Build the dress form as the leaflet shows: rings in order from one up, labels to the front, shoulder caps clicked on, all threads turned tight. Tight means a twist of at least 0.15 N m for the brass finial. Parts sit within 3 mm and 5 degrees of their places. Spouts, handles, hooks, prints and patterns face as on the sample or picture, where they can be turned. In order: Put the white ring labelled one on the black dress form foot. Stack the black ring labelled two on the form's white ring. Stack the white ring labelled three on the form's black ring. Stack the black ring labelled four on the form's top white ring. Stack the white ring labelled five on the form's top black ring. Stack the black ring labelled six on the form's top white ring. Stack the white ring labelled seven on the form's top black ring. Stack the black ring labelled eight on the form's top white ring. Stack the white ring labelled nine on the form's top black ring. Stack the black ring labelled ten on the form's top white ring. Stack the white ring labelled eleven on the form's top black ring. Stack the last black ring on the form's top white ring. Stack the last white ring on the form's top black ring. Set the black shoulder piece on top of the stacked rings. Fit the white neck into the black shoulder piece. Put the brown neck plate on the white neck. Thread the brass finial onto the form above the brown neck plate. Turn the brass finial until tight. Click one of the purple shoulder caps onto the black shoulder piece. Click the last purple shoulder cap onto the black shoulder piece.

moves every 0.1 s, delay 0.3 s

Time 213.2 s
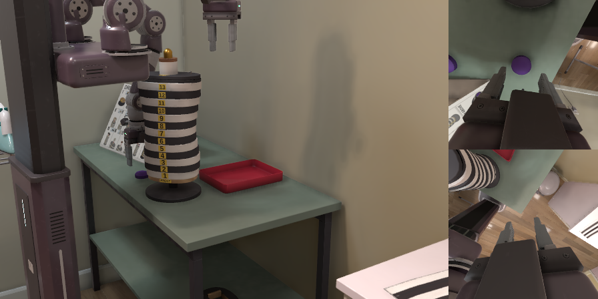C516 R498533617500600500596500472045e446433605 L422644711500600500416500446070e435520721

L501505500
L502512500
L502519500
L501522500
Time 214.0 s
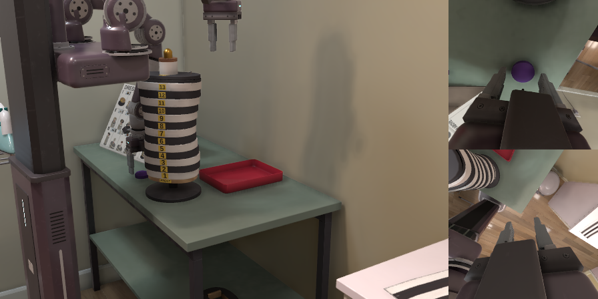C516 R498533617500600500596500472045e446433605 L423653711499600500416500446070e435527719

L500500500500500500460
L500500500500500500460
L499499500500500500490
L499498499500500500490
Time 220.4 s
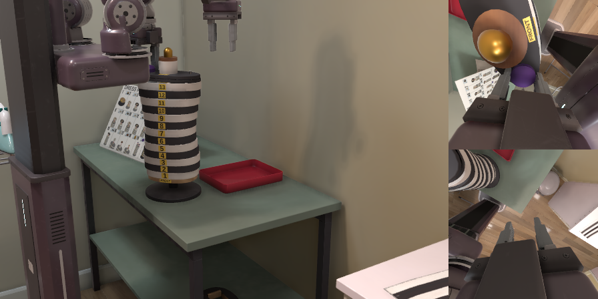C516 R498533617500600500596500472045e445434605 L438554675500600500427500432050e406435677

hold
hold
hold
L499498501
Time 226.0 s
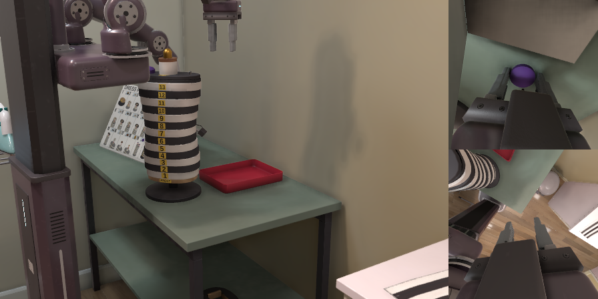C516 R498533617500600500596500472045e445434605 L460656744500600500567500574050e436536724

L499490499500500500490
L500480498
L503465494
L505453487
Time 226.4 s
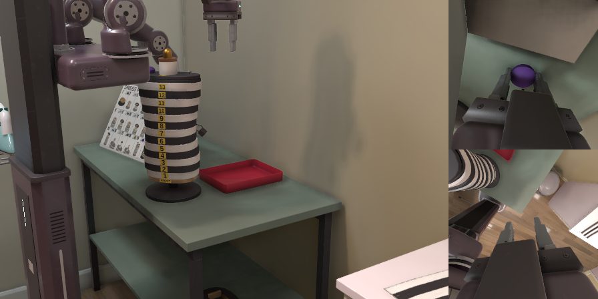C516 R498533617500600500596500472045e445434605 L461656744500600500567500574049e436536724

L508444482
L508441479499501501500
L508439478
L508439478499501500500
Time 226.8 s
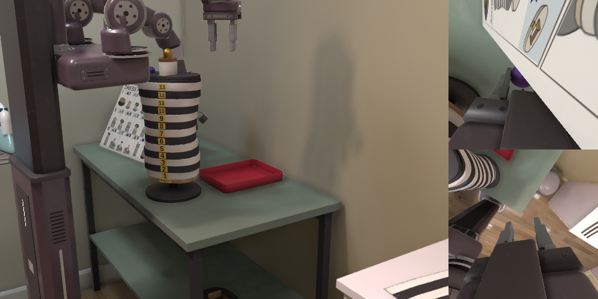C516 R498533617500600500596500472045e445434605 L462640740501600501567499574049e440521725

L508439477
L508440477500501501500
L507440477
L507440477499501501500
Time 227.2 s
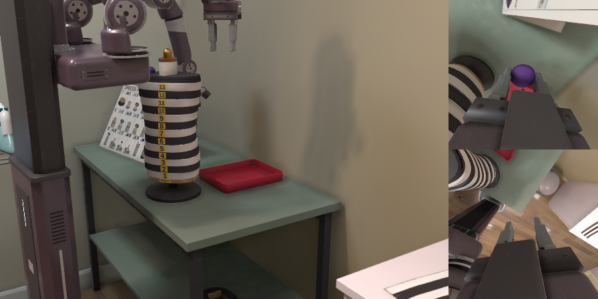C516 R498533617500600500596500472045e445434605 L466615731501600500568499573049e444496719

L506439477
L506439478
L505439478
L505440477500501501500
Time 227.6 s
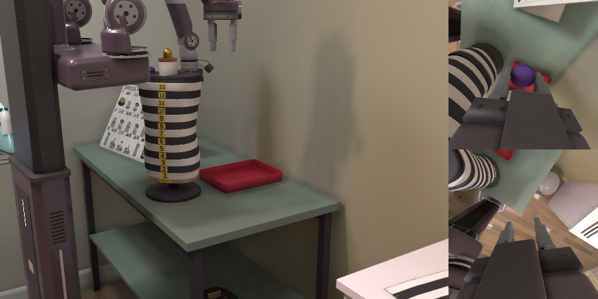C516 R498533617500600500596500472045e445434605 L469590722501600501569499572049e441473709

L505440476
L505441473499501501500
L504446467499501500500
L505453459499502500500
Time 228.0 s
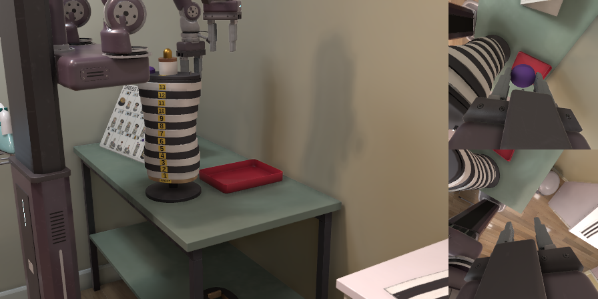C516 R498533617500600500596500472045e445434605 L472565712500600501570499572049e433455699

L504464449
L502475442500502501500
L500485438
L498493438499502500500
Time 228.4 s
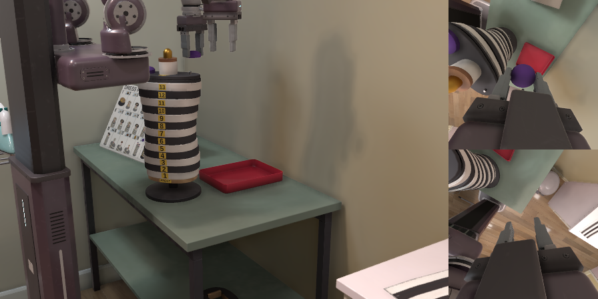C516 R498533617500600500596500472045e445434605 L474544698501600500571499570049e423442688

L496504447
L495514460499501500500
L496518478499501500500
L498516492
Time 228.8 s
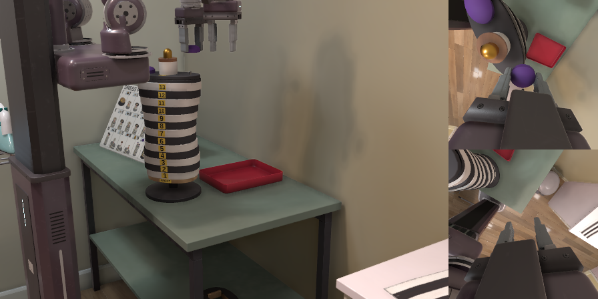C516 R498533617500600500596500472045e445434605 L474539672500600501573499569049e419439677

L499510499
hold
hold
hold
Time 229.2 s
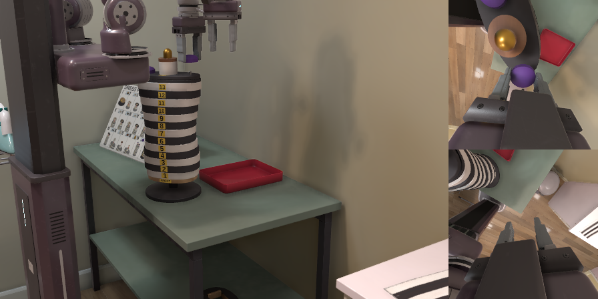C516 R498533617500600500596500472045e445434605 L473546664500600500573500568049e422442672

L499507501
L499515502
L499517502
L499514501
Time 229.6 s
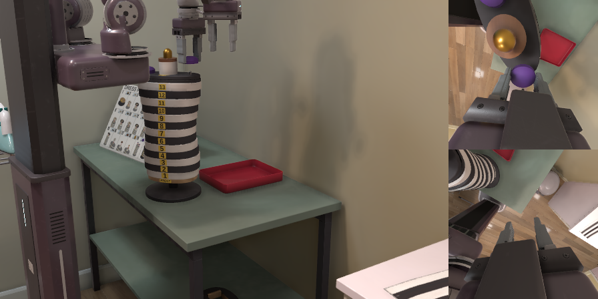C516 R498533617500600500596500472045e445434605 L473546664500600500573500568049e423442672

L499512500
L498510500
hold
hold
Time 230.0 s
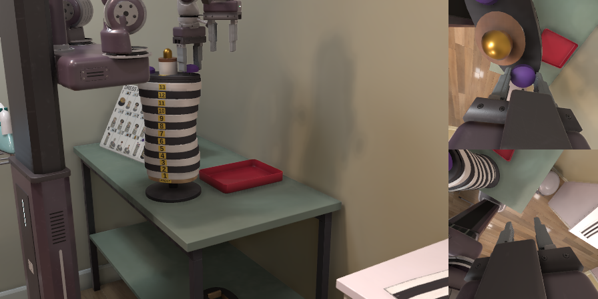C516 R498533617500600500596500472045e445434605 L473553665500600500573500568049e426445672

L499502501
hold
hold
L498504501
L498506501
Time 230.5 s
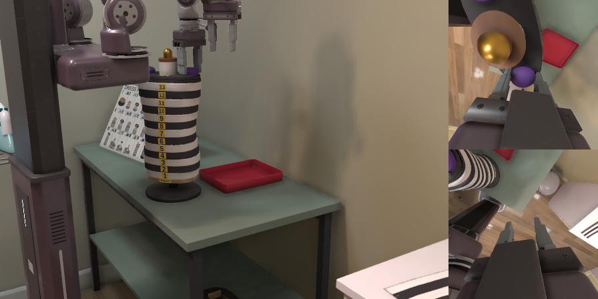C516 R498533617500600500596500472045e445434605 L473555665501600500573500568049e427446672

Re500501500 L498508501e507502499
L499509501
L498509501
hold
hold
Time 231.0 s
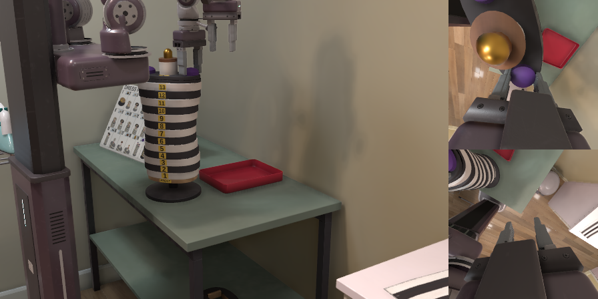C516 R498533617500600500596500472045e445434605 L473555665500600500573500568049e428446672

L498508501
L498506501
L498502501
L498499501
L499496501
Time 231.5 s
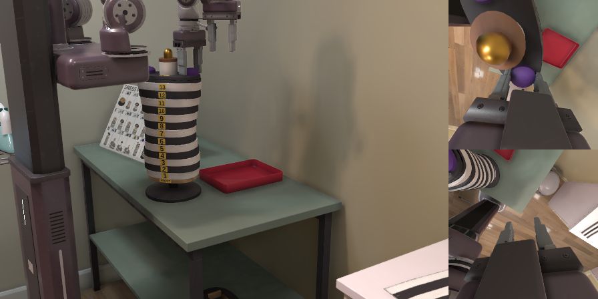C516 R498533617500600500596500472045e445434605 L473555664500600500573500568049e428446672

L499495501
L498494500
L498496500
hold
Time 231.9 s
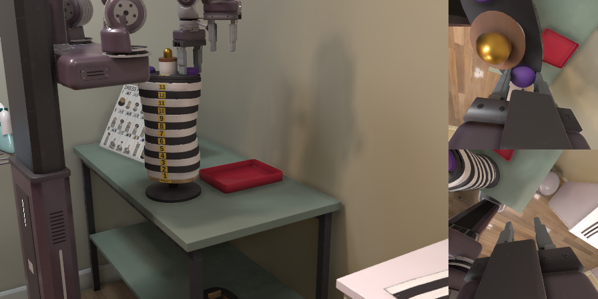C516 R498533617500600500596500472045e445434605 L474555665501600500573500568049e428446672

hold
hold
L499501501
L499503501
L499503500
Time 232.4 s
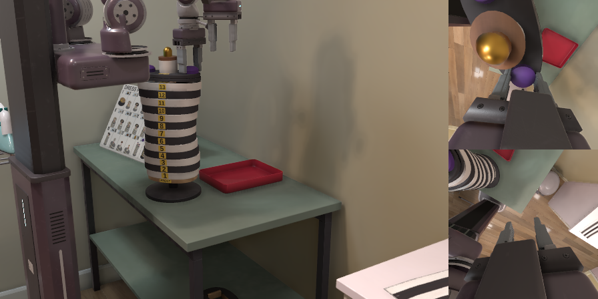C516 R498533617500600500596500472045e445434605 L473554665501600500573499568049e427445672

L498501500500501501518
hold
L498500501500500500500
hold
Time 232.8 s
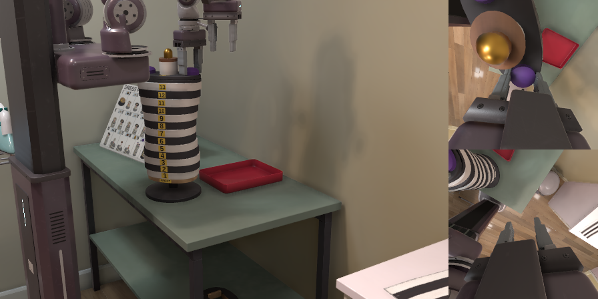C516 R498533617500600500596500472045e445434605 L474555665500600500573500568049e428446672

L499498500
L499491500
L500483502
L503476511
L508472522
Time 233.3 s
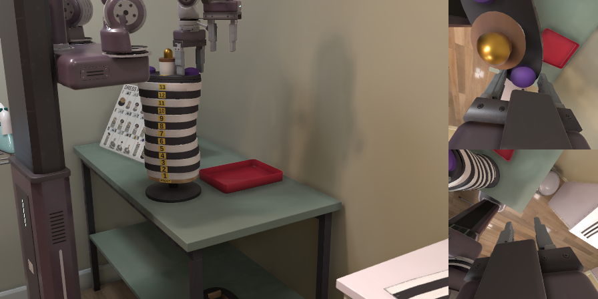C516 R498533617500600500596500472045e445434605 L474555665500600500574500568067e428446672

L512477538
L512484551
L504488558
L495489558
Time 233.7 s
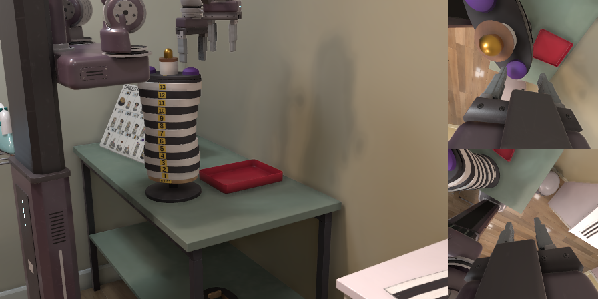C516 R498533617500600500596500472045e445434605 L476545671500600500574500568067e424442674

L487491550
L484492540
L485494527
L488496517
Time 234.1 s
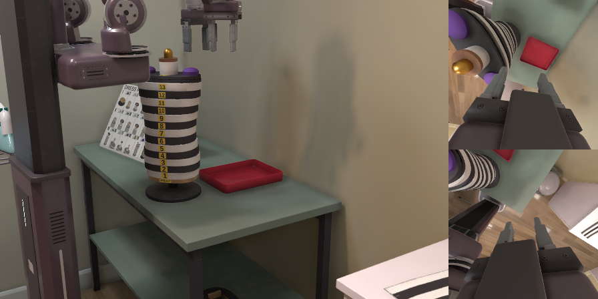C516 R499534617500600500596500472045e445434605 L477540694500600499574500568067e423441685

L493499509
L497500503
hold
hold
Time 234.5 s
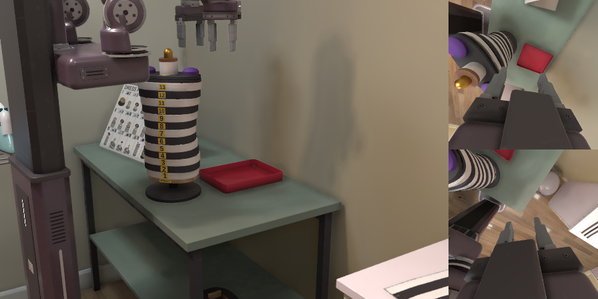C516 R498533617500600500596500472045e445434605 L472538705501600500574500568067e419439690

hold
hold
hold
L499499500
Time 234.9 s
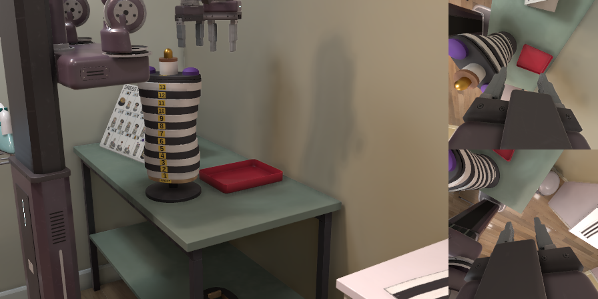C516 R498533617500600500596500472045e445434605 L472538705500600500574500568067e419439690

hold
hold
hold
hold
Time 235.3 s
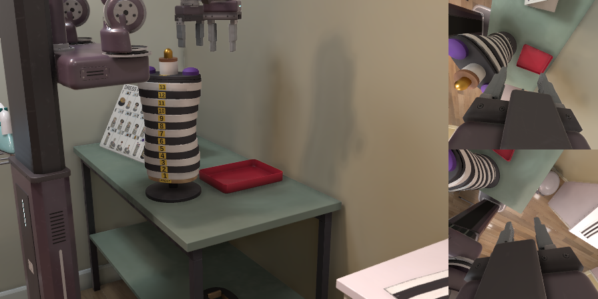C516 R498533617500600500596500472045e445434605 L472538705500600500574500568067e419439690

hold
hold
hold
hold
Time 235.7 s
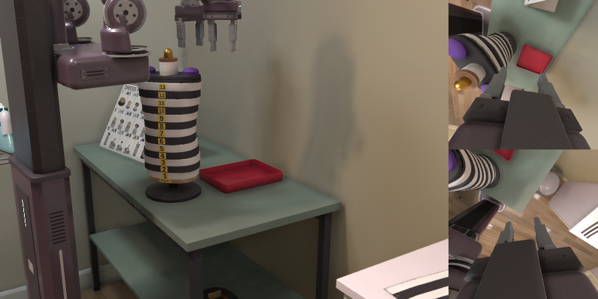C516 R498533617500600500596500472045e445434605 L472538705500600500574500568067e419439690

done
